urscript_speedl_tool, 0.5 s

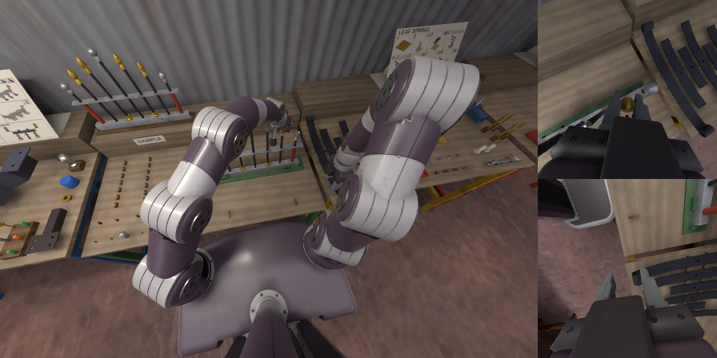R 247 630 336, 0 100 -1, -18 1 98, 46. L 62 585 581, 22 84 50, 90 2 -43, 24. Base. Camera 905, 0 88 48, 100 0 0

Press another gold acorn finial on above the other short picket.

speedl(in_tool([0.000, 0.000, 0.000, 0.00, 0.00, 0.00]), a=5) # right
rq_move(131) # right
speedl(in_tool([-0.014, 0.000, 0.021, 0.00, 0.00, 0.00]), a=5) # left
rq_move(255) # left
set_base([0.000, 0.000, 0.000])
